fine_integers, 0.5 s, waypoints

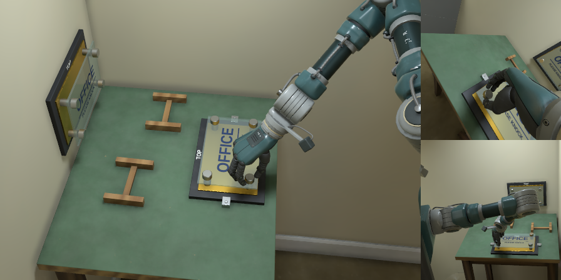R 321 -379 909, 0 0 -100, 98 18 0, 26, tips 15 26 124, 24 67 126, 6 67 126, -10 40 63, -22 40 58. Base. Camera 597 399 1919, -15 -67 -73, -98 21 1
32091,-37949,90895,-20077,-24122,9,2575,1495,2626,12441,2354,6685,12568,639,6716,12565,-1000,4006,6343,-2189,3968,5839,0,0,0

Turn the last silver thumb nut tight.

32035,-38072,90912,-17484,-26029,8,2598,1515,2545,12484,2361,6618,12576,642,6708,12567,-998,3996,6572,-2080,3919,5964,-11,7,-2
